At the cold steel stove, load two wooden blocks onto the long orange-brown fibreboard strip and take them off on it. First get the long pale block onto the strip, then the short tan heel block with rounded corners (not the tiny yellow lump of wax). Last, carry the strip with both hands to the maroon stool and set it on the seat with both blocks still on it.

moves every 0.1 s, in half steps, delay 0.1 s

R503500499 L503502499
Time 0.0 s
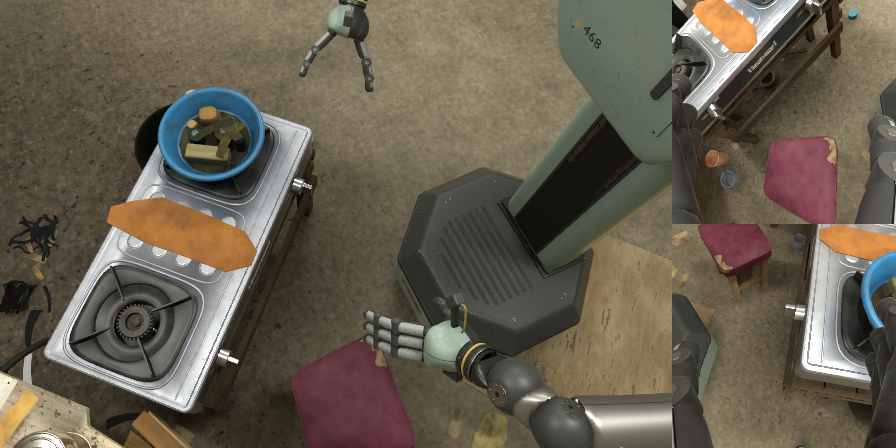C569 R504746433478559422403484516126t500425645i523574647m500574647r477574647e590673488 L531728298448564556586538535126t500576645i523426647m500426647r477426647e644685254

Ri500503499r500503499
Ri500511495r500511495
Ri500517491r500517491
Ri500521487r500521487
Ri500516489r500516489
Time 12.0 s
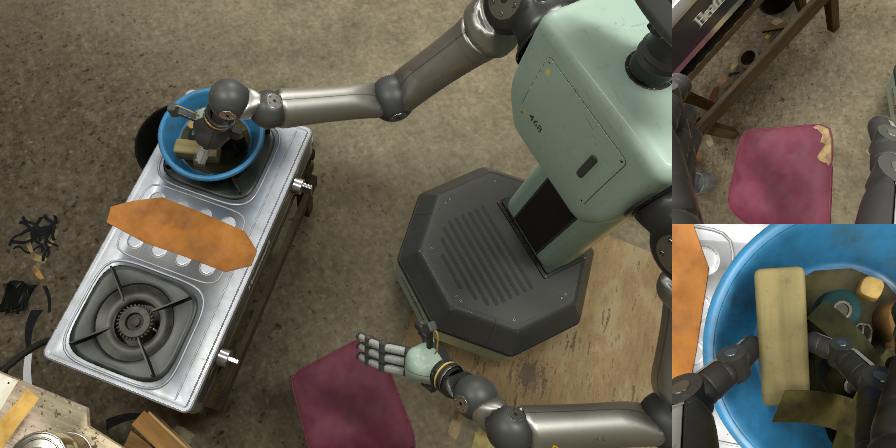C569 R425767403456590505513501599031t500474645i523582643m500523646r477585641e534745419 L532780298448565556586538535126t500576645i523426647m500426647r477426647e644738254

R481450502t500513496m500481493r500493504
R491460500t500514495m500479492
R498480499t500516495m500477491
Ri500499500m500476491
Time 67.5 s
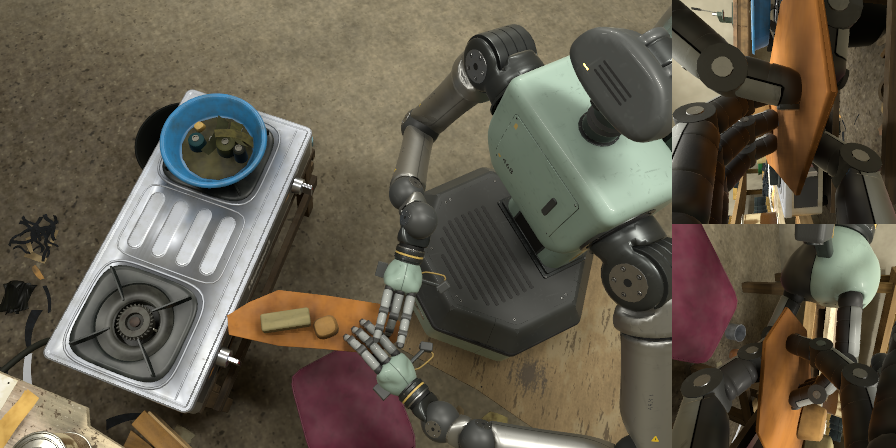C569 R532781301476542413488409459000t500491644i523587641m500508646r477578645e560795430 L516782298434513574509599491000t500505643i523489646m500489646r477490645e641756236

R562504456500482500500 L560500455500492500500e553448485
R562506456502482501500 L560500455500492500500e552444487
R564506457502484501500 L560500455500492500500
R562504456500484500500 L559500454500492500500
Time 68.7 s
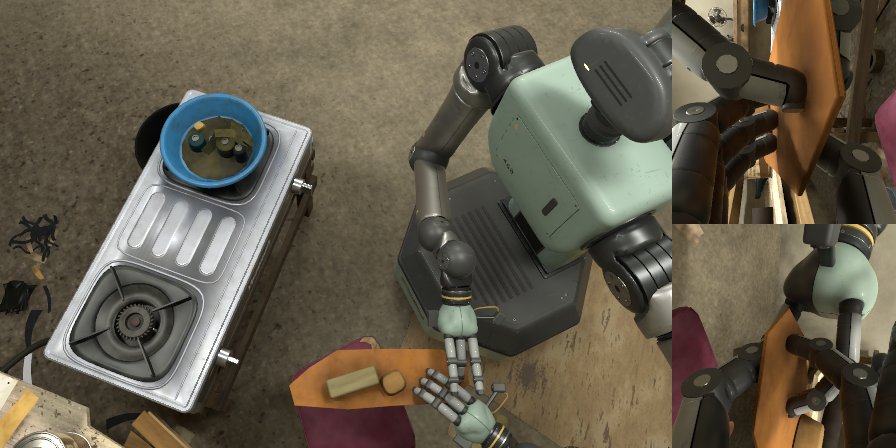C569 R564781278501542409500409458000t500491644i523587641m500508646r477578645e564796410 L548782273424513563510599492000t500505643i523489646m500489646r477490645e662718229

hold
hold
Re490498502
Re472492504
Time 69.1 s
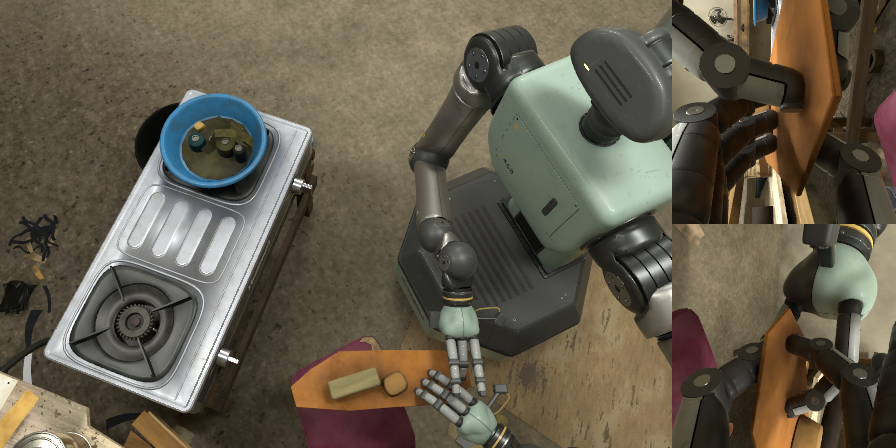C569 R564781278501542409501409458000t500491644i523587641m500508646r477578645e563796410 L549782273424513563510599492000t500505643i523489646m500489646r477490645e662718229

Re454486505
Re449484505
R505506498
hold
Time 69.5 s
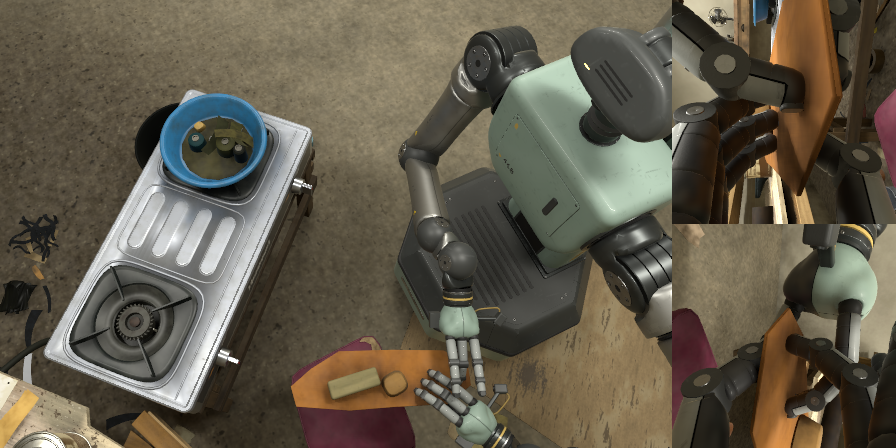C569 R564781278501542409501409458000t500491644i523587641m500508646r477578645e556794410 L549782273424512563510599492000t500505643i523489646m500489646r477490645e662718229

L501500498
hold
hold
R505524498 L498520499
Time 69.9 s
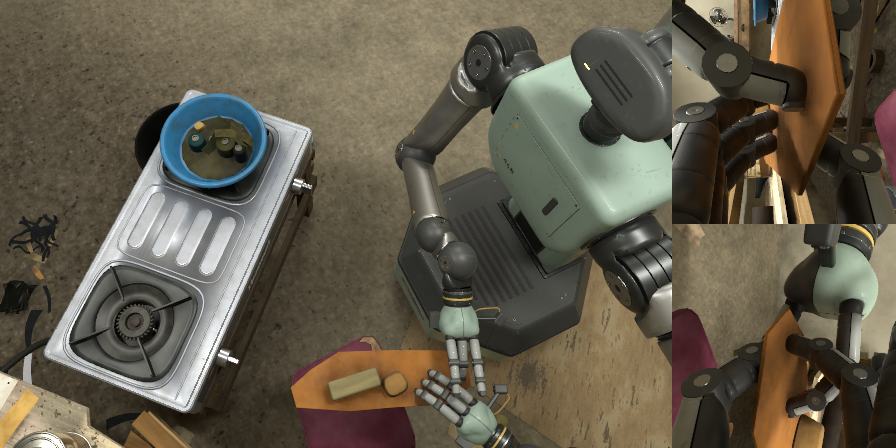C569 R564781278501542409501409458000t500491644i523587641m500508646r477578645e555794411 L549782273424512563510599492000t500505643i523489646m500489646r477490645e662718229

R505546498 L498542499
R507564499 L501558498t500478486m500512495r500510496
R507572499 L501568498
R507578499 L500572500
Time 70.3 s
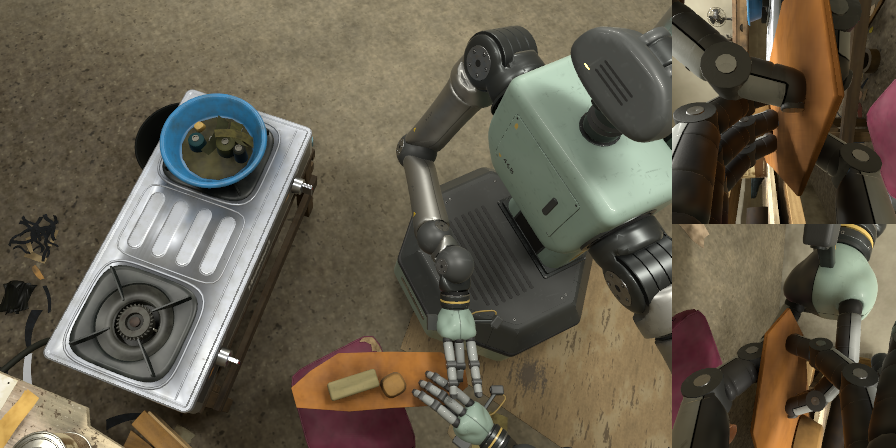C569 R564789278501542409501409458000t500491644i523587641m500508646r477578645e556794414 L549790273424512564510599492000t500505643i523489646m500489646r477490645e663726231

R506580501 L498574499498498499500
R506578501 L498574499
R507578499e505504513 L498574499
R507580499e504502511 L498574499
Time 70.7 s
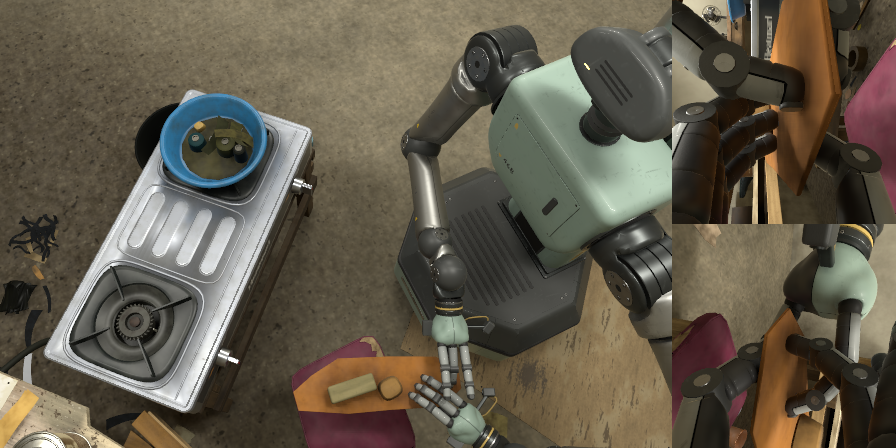C569 R564804278501542409501409458000t500491644i523587641m500508646r477578645e560795419 L549805273423513563510599492000t500505643i523489646m500489646r477490645e663740234

R506580501 L498574499
R506580501 L498574499
R506580501 L497574501
R506580501 L497574501
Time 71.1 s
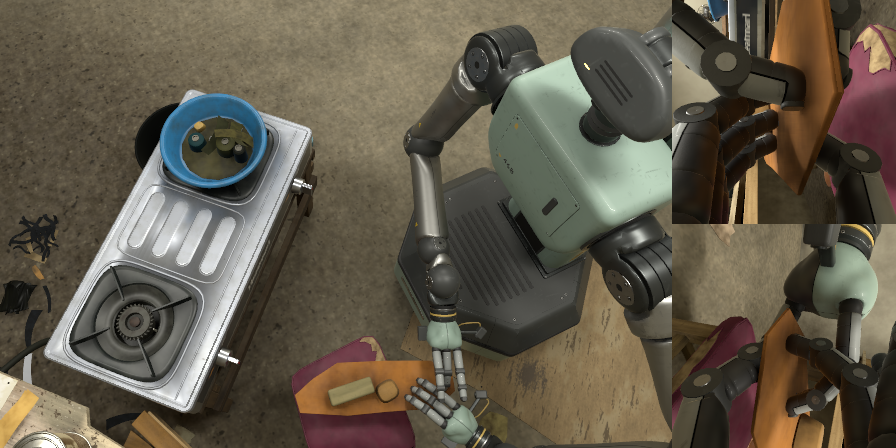C569 R564820278501542409501409458000t500491644i523587641m500508646r477578645e561796421 L549821273423513563510599492000t500505643i523489646m500489646r477490645e660753239

R506580501 L498574499
R506578501 L498574499
R506576501 L497572501
R506566501 L497562501
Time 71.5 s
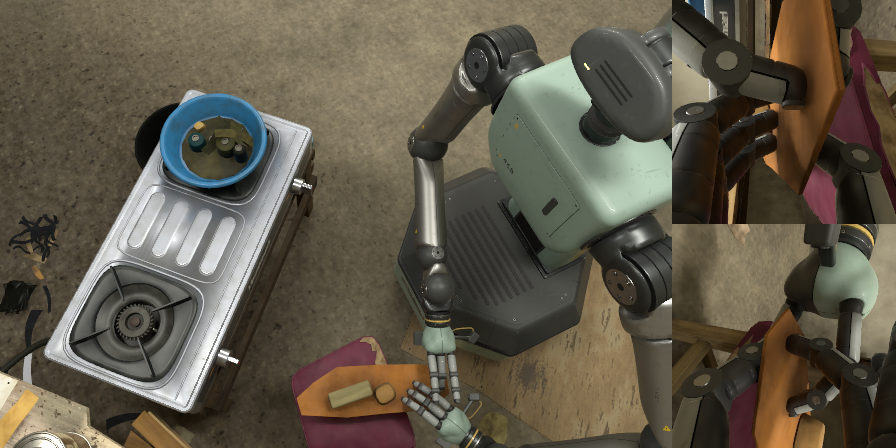C569 R564836278501542409501409458000t500491644i523587641m500508646r477578645e564797419 L549837273423513563510599492000t500505643i523489646m500489646r477490645e654763244

R506554501 L497548501
R505540503 L497534501
R505530503 L497526501
R506526501 L497522501
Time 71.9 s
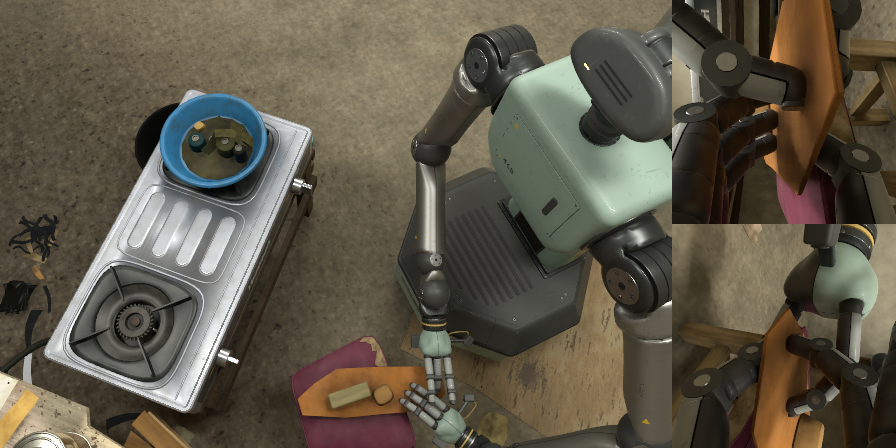C569 R564847278501542409501409458000t500491644i523587641m500508646r477578645e566797417 L549848273423513563510599492000t500505643i523489646m500489646r477490645e648770248

R506524501 L497518501
R504518500 L496512500
hold
hold
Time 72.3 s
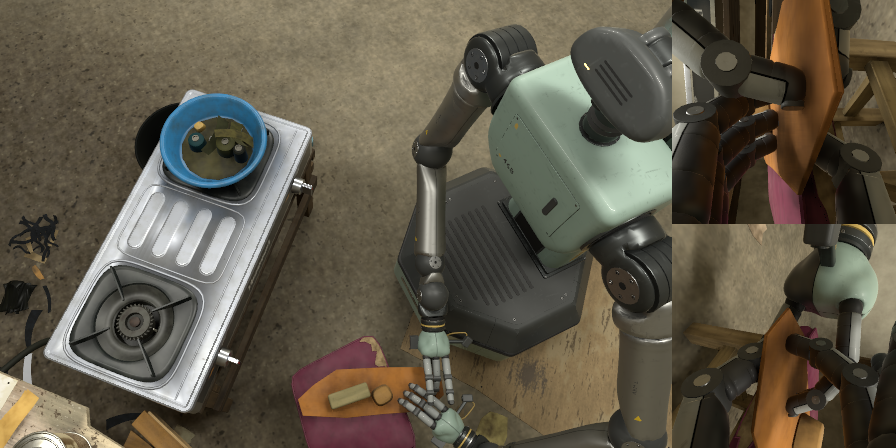C569 R564851278501542409501409458000t500491644i523587641m500508646r477578645e566797416 L549852273423513563510599492000t500505643i523489646m500489646r477490645e646772249

hold
R506506501 L497500501
R506508501 L497502501
R506510501 L497506501
R506512501 L496506500
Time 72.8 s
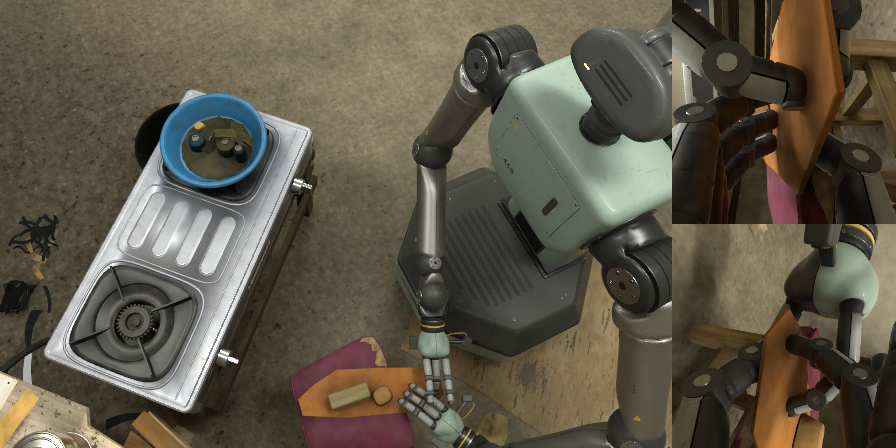C569 R564851278501542409501409458000t500491644i523587641m500508646r477578645e566797416 L549853273423513563510599492000t500505643i523489646m500489646r477489646e646773250

R506512501 L497508501
R504498500 L500498500500500500500
hold
hold
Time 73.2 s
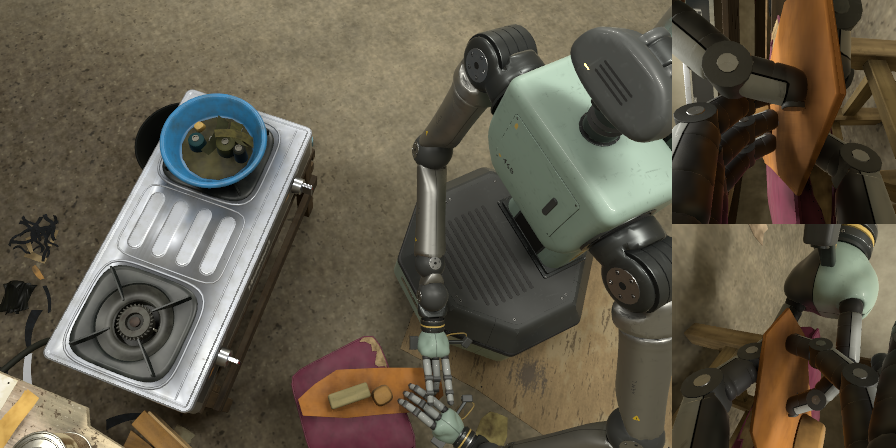C569 R564851278502542409501409458000t500491644i523587641m500508646r477578645e566797415 L549852273423513563510599492000t500505643i523489646m500489646r477489646e646773250

R502506501 L497502501
Rt500513494m500481491
hold
R506504501t500506497m500490496 L497502501t500488493i500506497m500506497r500505498
Rt500499500i500501500m500499500 Lt500501500i500501500m500501500r500501500
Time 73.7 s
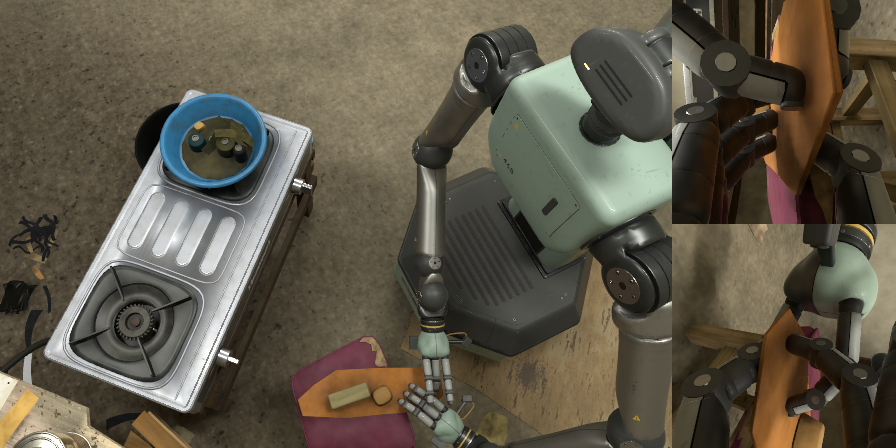C569 R564851278501542409501409458000t500491644i523587641m500508646r477578645e566797416 L549853273423513563510599492000t500505643i523489646m500489646r477489646e646773250

Rm500501500 Li500499500m500499500r500499500
Rt500499500
Rm500501500 Lt500500499i500499500m500499500r500499500
Rt500499500i500499501 Li500498500m500498500r500499500
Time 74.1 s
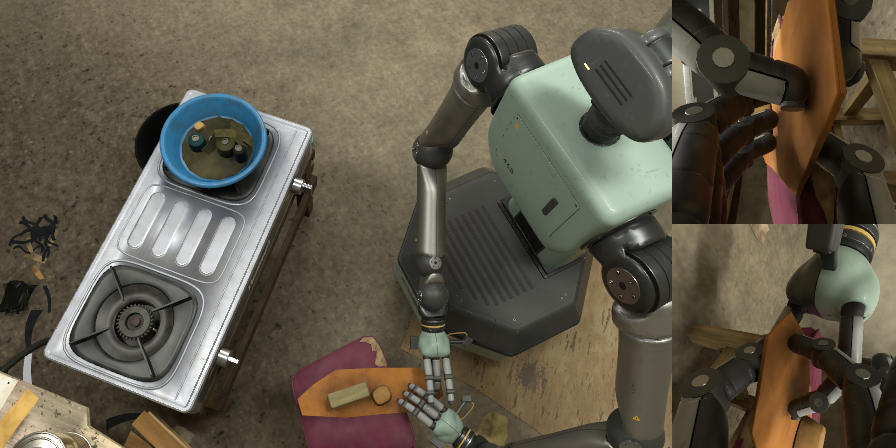C569 R565852278502542409501409458004t500489644i523587641m500511646r477578645e567797416 L548853273423513563510599492002t500507644i523488646m500488646r477488646e645773250

Rt500495500i500499501m500504500r500502499 Lt500505500i500495500m500495500r500495500
Rt500491500i500508495m500509499r500513493 Lt500514501i500491500m500491500r500489500
Rt500488500i500511492m500514499r500514492 Lt500519501i500488500m500488500r500487500
Rt500487500i500509494m500513500r500514492 Lt500517502i500487501m500487501r500487501
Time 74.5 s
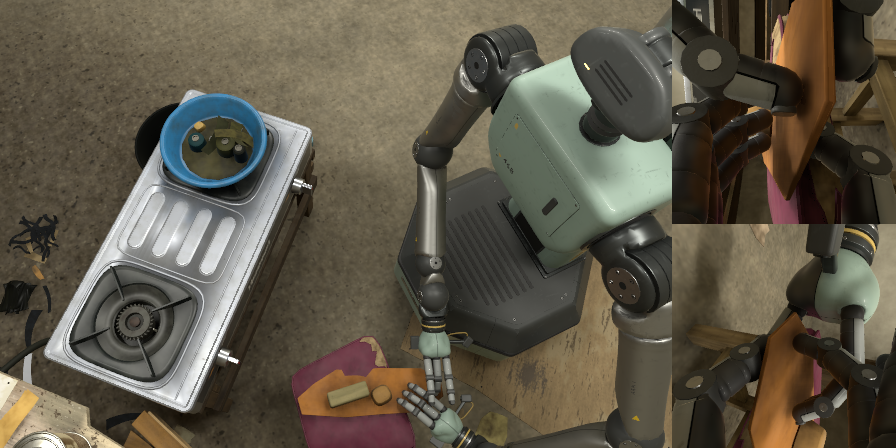C569 R565852278502542409501409458015t500484645i523590639m500516646r477585642e567797416 L548853273423513563510599492015t500515644i523482646m500482646r477481646e645773250

Rt500487500m500512501r500513491 Lt500514501i500487501m500487501r500488501
Rt500489500i500505495m500508501r500510492 Lt500510500
Ri500506495 Lt500506500i500496500m500496500r500496500
Ri500506495r500504496 Lr500499500
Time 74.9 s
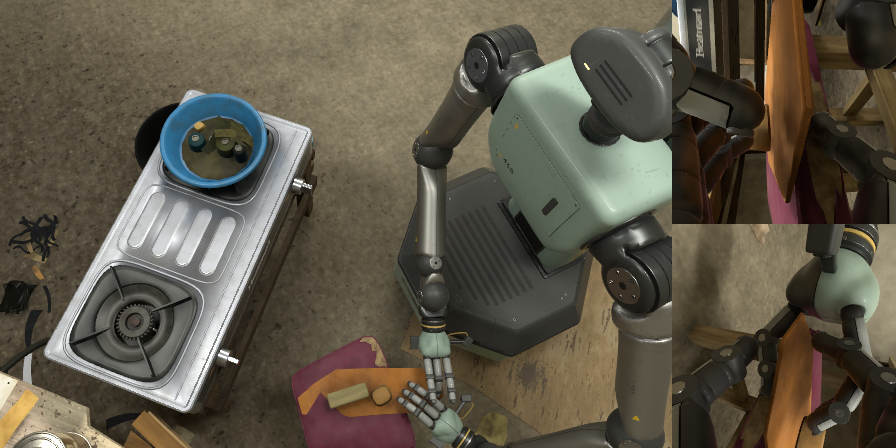C569 R565852278502542409501409458043t500469645i523599632m500530647r477599633e567797416 L548853273423513563510599492045t500531645i523468647m500468647r477468647e645773250

Rr500503498 Lm500501500r500501500
hold
R500502509t500497500m500504500r500504496 L508502493t500504500i500497500m500497500r500498500
R500502524t500494500m500506500 L522502481t500507500i500494500m500494500r500495500
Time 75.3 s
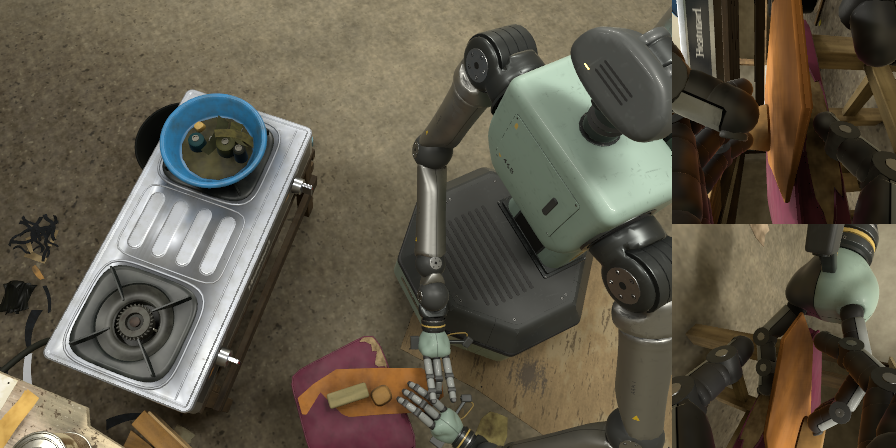C569 R565851279502542409501409458047t500467645i523603629m500531647r477601631e566797416 L549853272423513563510599492047t500533645i523468647m500469647r477468647e645773250

R499502539r500502498 L536502470t500506500i500495500
R500500548 L543502465
R500490548m500502500 L545494464r500498500
R500470542 L545480466
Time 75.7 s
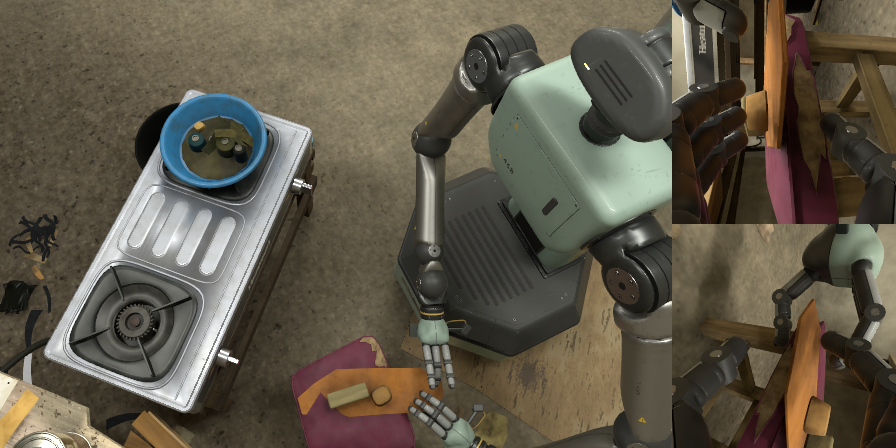C569 R565851287502543410501410457056t500462645i523603629m500536647r477603629e566797423 L556853266423513563510599492057t500538645i523464647m500463647r477464647e648771249

R498450532 L538460471
R499438526 L527438479
R500440520 L517432486
R500454513 L511442490
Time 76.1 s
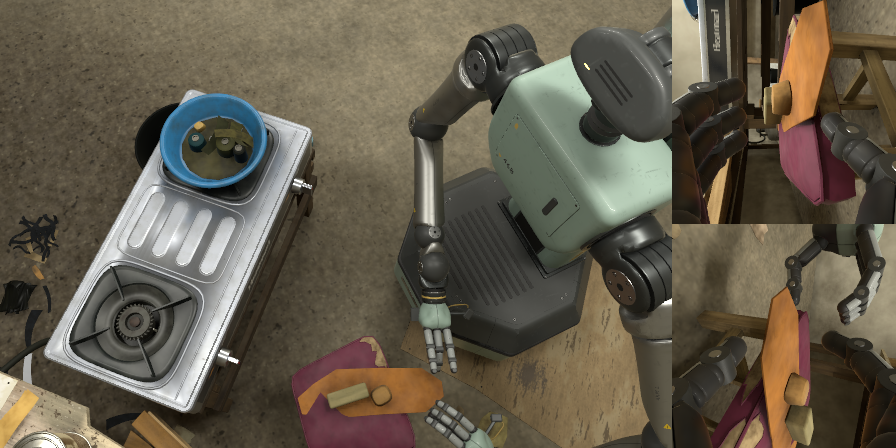C569 R565838295502543410501410457057t500462645i523603629m500537647r477603629e565795435 L564840260423514563510599491057t500538645i523463647m500463647r477463647e659760243

R501472507 L507466494
L503486497
R501498498
L502502501
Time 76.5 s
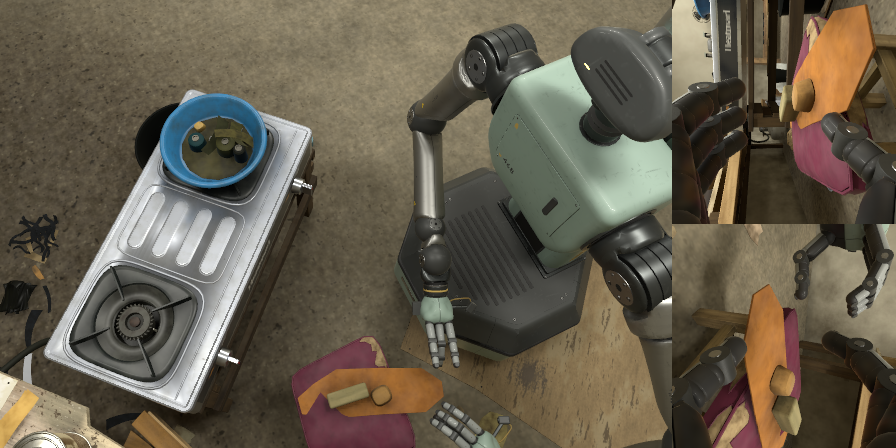C569 R565834296502543410501410457057t500462645i523603629m500537647r477603629e564795437 L565835259423513563510599491058t500538645i523463647m500463647r477463647e662756242

hold
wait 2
L498504499
hold
hold
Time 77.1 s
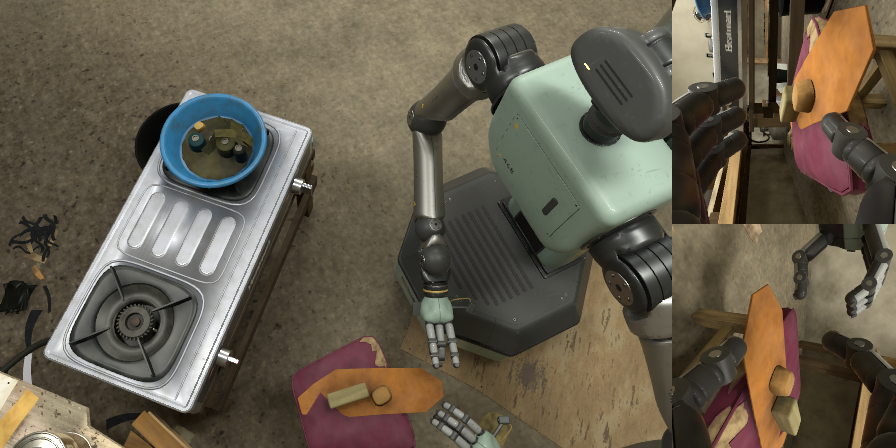C569 R565834296502542409501409458057t500462645i523603629m500537647r477603629e564795437 L564835259423513563510599492058t500538645i523463647m500463647r477463647e661757242

hold
R500502500
hold
hold
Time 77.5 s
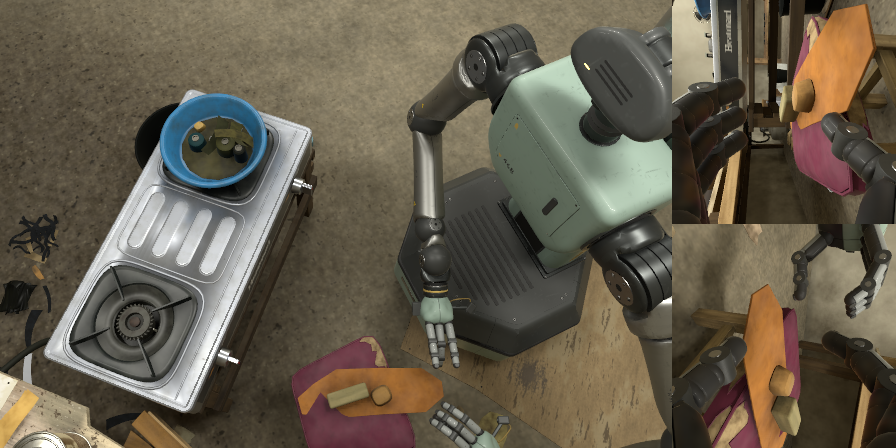C569 R565834296502542409501409458057t500462645i523603629m500537647r477603629e564795437 L564835259423513563510599492058t500538645i523463647m500463647r477463647e661757242

hold
hold
hold
hold
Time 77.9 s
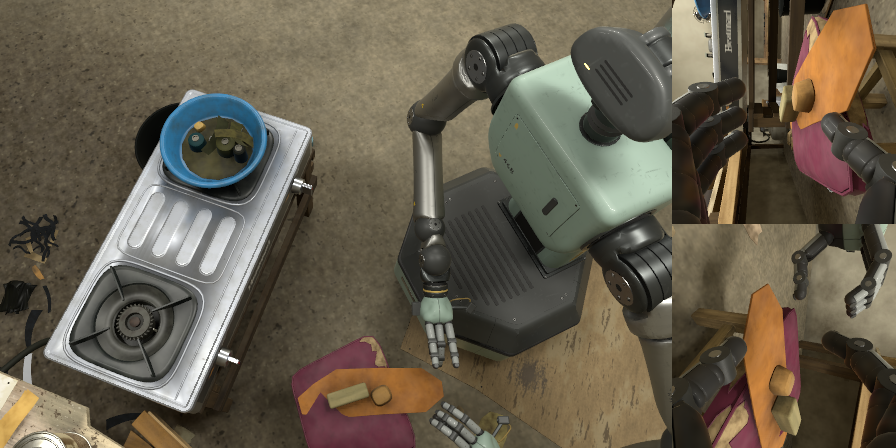C569 R564834296502542409501409458057t500462645i523603629m500537647r477603629e564795437 L564835259423513563510599492058t500538645i523463647m500463647r477463647e661757242

done
